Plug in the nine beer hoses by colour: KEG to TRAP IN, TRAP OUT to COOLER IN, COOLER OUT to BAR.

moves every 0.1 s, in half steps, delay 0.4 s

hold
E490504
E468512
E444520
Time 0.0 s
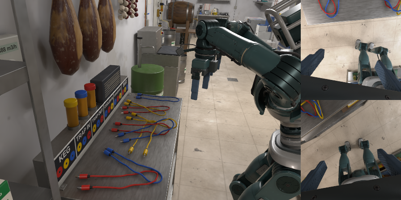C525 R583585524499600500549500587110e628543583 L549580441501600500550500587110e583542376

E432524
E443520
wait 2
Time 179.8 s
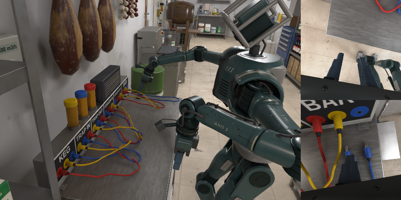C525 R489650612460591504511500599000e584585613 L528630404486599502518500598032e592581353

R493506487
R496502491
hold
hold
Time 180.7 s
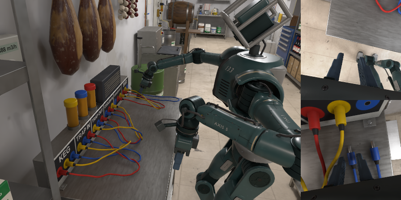C525 R487656609460591504511500599025e582587612 L528630404486599502518500598032e592581353

R500510500
hold
hold
R500504500500500500475
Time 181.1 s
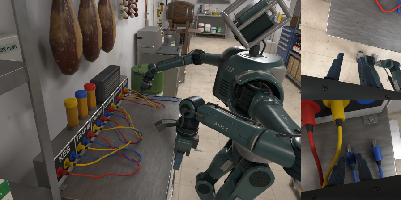C525 R488660609460591504511500599025e582589612 L528630404486599502518500598032e592581353

hold
hold
hold
hold
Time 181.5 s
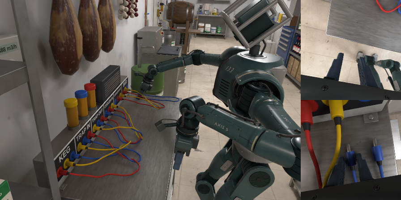C525 R488661610460591505511500599023e582590612 L528630404486599502518500598032e592581353

hold
R514498501
R529488505e527484515
R532466510
R526442507
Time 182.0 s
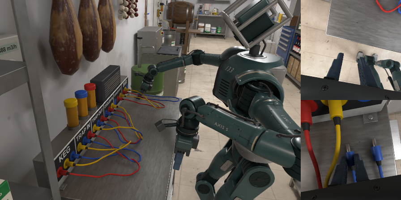C525 R488661610460591505511499599016e582590612 L528630404486599502518500598032e592581353

R513418502
R502406489
R492424455500502500500
R483452422500504498500
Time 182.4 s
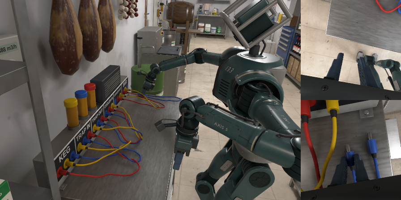C525 R493656611459591505511500599016e589586615 L528630404486599502518500598032e592581353

R480474402e456484484
R478488396500504498500
R478496394
R476500395500504500500
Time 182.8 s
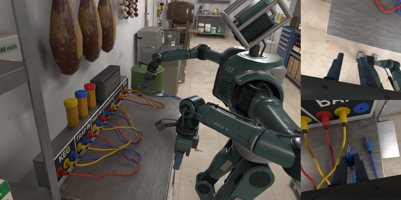C525 R494640607459591505512500599016e590582616 L528630404486599502518500598032e592581353

R475506397500504500500
R469510400500504498500e432498454
R456524417500504498500
R442534438
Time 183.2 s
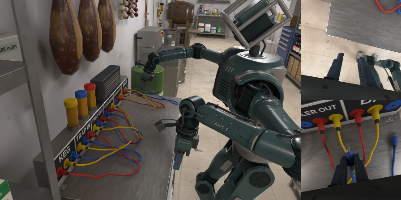C525 R489637585461592506514500599016e579580611 L528630404486599502518500598032e592581353

R440542471
R442538497
R453528509
R465516509
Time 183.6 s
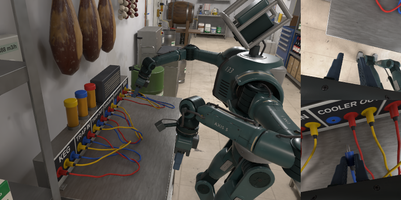C525 R480640562462592507518500598016e561582598 L528630404486599502518500598032e592581353

R481506506
hold
hold
hold
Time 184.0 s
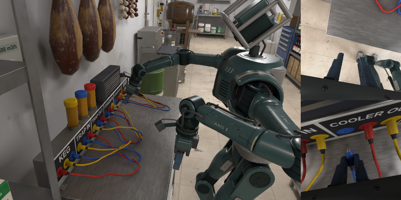C525 R468648561462592507518500598016e555586590 L528630404486599502518500598032e592581353

R500500500500502500500
R498500500
R490500502
R484500503
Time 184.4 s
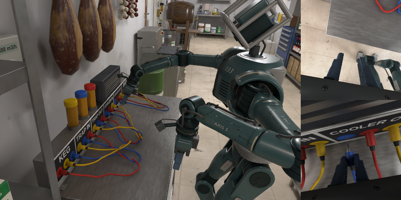C525 R467648561461592507518500598016e554586590 L528630404486599502518500598032e592581353

R484500503
R488500502
R490500502
R490500502
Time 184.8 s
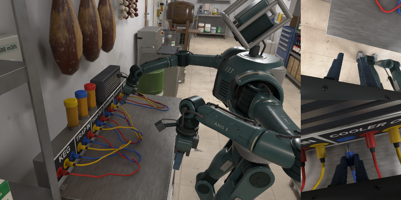C525 R465648562462592508519500598016e553586588 L528630404486599502518500598032e592581353

R488500502
R490500502498500502500
hold
R494500501500500502500
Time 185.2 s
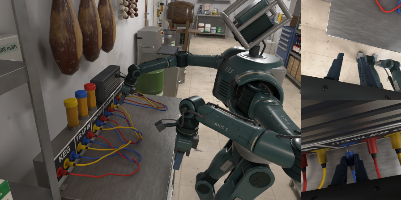C525 R463648562462592508518500598016e552587587 L528630404486599502518500598032e592581353

hold
hold
R486500503
R478500504
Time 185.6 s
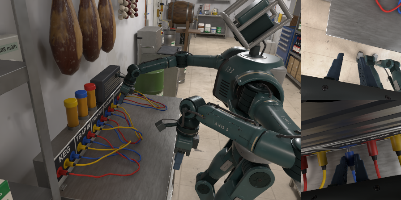C525 R462648562461592507519500598016e552587586 L528630404486599502518500598032e592581353

R474502505501500504500
R474502505
R472502505501500506500
R469504506
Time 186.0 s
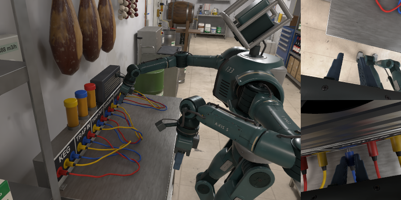C525 R461648562462592507519500598016e552587585 L528630404486599502518500598032e592581353

R465504507
R465504509500500508500
R467504506
R474502505
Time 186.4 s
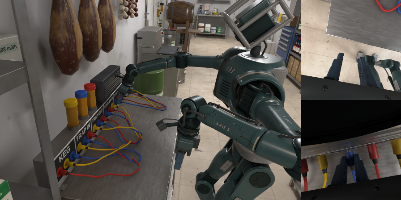C525 R460648563463592508519499598016e550588583 L529630404485599502518500598032e592581353

R482502503499500506500e502492502
R490500502501500504500
R496500501
R500498500500500502500
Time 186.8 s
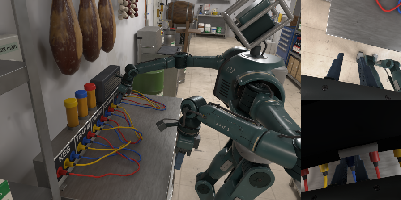C525 R459648563462592508519500598016e549588582 L529630404485599502518500598032e592581353

R502498500
hold
hold
R502498500500500502516
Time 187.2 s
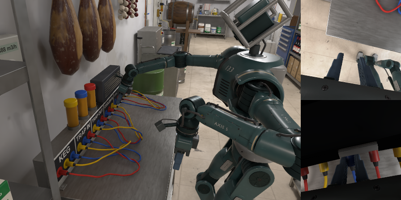C525 R459648563462592508519500598016e550586583 L528630404486599502518500598032e592580353

hold
R502498500
hold
R500498500
R506482499
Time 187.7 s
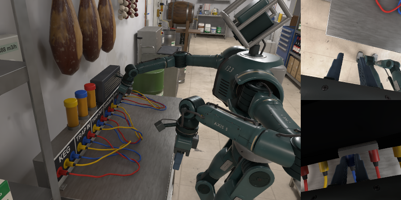C525 R459648563462592508519500598020e550586584 L528630404486599502518500598032e592580353

R514462497
R529444494
R545440500
R554452528500508498500
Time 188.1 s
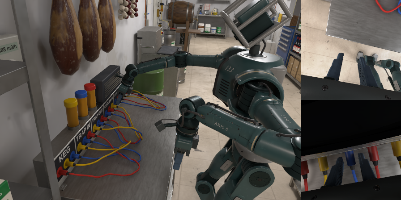C525 R460648563461592508519500598032e551586584 L528630404486599502518500598032e592580353

R558472560500518498500
R550490584500524500500e551488556
R540500594500524500500e550492548
R535504599500524500500e546498540
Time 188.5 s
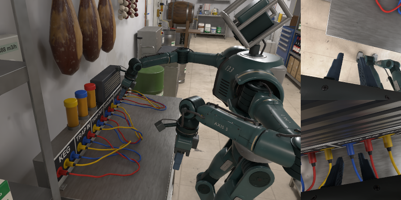C525 R467636563461592508519500598032e557580593 L528630404486599502518500598032e592580353

R531508600500526500500e543502535
R529510600500526500500e540502529
R527512599500526500500
R527516599500526500500
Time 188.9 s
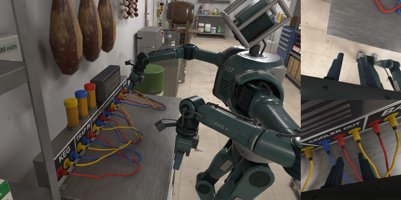C525 R476633578462592514534500594032e565579602 L528630404486599502518500598032e592580353

R526522597500524500500
R525532589502522500500
R523542577502520500500
R514546552500514502500
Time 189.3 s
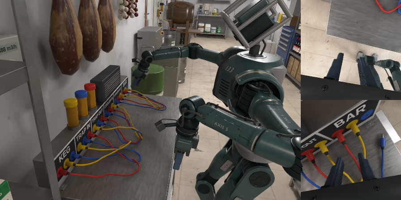C525 R483635600466592520551500586032e574579608 L528630404486599502518500598032e592580353

R507544529500508502500e504510501
R504526511
R500508502
hold
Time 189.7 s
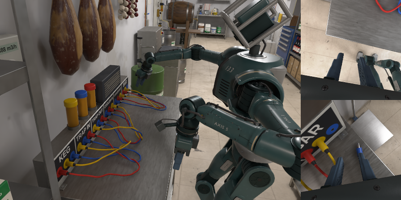C525 R489642619470592526565500576032e579582611 L528630404486599502518500598032e592580353

hold
R500514500
R502530500500496500500
R502540498
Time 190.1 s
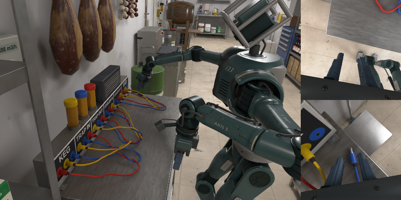C525 R490648624470591527568500573032e580584611 L528630404486599502518500598032e592580353

R502540500500496500500
R500536498
R502532500
R500524500
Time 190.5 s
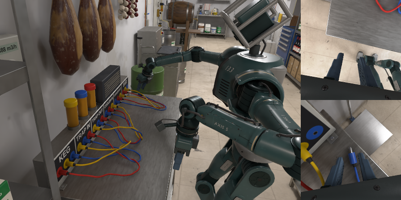C525 R490653623469591527567500575032e580586611 L528630404486599502518500598032e592580353

R500516500
hold
R500506500
R500506500500500498468
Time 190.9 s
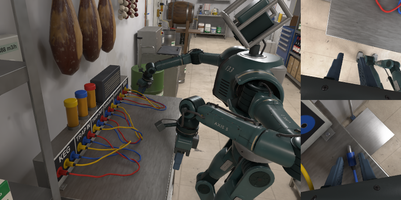C525 R490660623469591527566500575032e579589610 L528630404486599502518500598032e592580353

hold
hold
hold
hold
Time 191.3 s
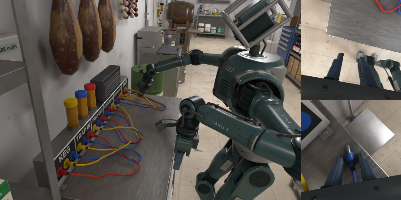C525 R490661623469591527566500575032e579589610 L528630404486599502518500598032e592580353

hold
hold
hold
hold
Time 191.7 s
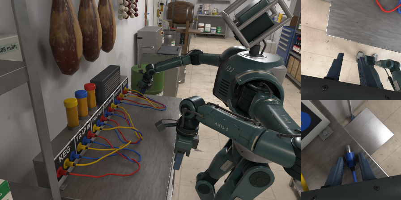C525 R491661624470591527566499575022e579589610 L528630404486599502518500598032e592580353

hold
R497490496498496500500
R497474496498492500500
R498460500500486502500
R502458498500480500500
R501464496500474500500
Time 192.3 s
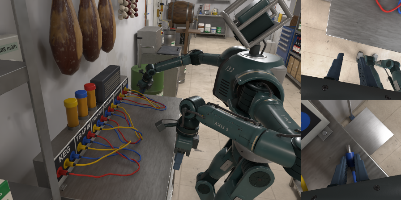C525 R491661623470591527565499576016e579589610 L528630404486599502518500598032e592580353

R497472494498468500500e512484508
R497478496498466498500
R495480497500464498500
R491484496500466500500
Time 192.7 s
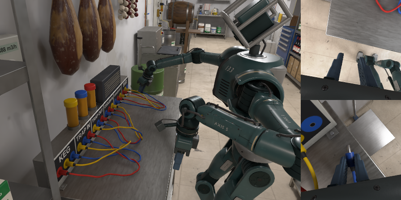C525 R490654623467591523558500582016e581587612 L528630404486599502518500598032e592580353

R483486495500468500500
R465494498500478500500
R449502499500488500500
R451506501
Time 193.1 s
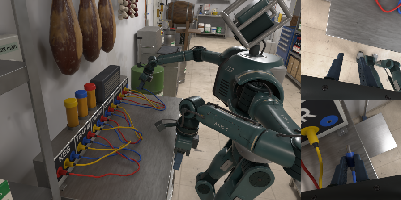C525 R489648622463592513532500595016e584584613 L528630404486599502518500598032e592580353

R464506503
R482502503
hold
hold
